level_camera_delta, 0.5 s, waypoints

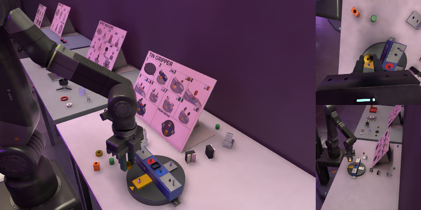R -94 532 530, -1 100 1, 59 0 81, 24. Base. Camera 613, 0 51 86, 100 0 0

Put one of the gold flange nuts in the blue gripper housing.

R539513468499498500476 B500500500
